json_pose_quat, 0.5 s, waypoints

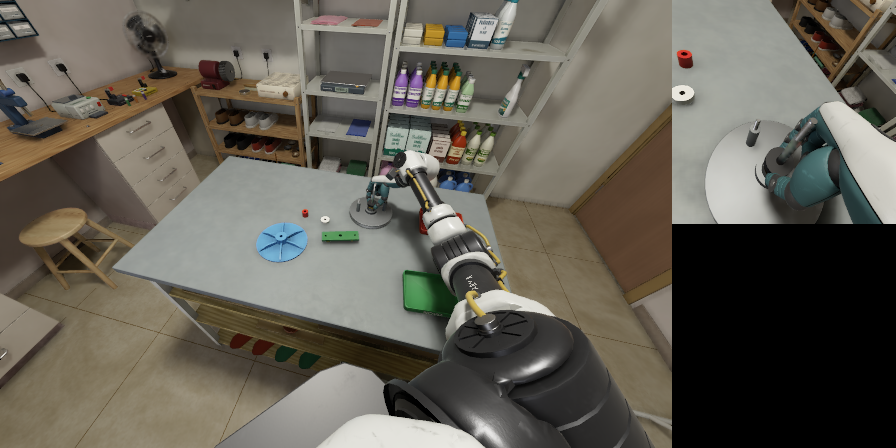R 538 -517 893, 1 29 -96, 100 0 1, 13, tips 17 28 124, 15 66 125, 7 45 63, -10 43 56, -22 42 51. Base. Head -33 45. Camera 72 -48 1460, 57 -38 -72, -54 -84 1
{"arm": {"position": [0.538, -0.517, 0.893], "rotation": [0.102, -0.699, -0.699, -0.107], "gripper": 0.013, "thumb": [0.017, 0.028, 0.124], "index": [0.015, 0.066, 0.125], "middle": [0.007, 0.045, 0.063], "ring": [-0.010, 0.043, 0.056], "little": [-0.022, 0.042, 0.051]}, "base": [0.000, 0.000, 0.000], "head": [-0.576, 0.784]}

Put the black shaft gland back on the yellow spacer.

{"arm": {"position": [0.539, -0.517, 0.895], "rotation": [0.105, -0.700, -0.698, -0.103], "gripper": 0.032, "thumb": [0.016, 0.012, 0.124], "index": [0.015, 0.081, 0.125], "middle": [0.007, 0.044, 0.067], "ring": [-0.010, 0.041, 0.059], "little": [-0.022, 0.040, 0.053]}}
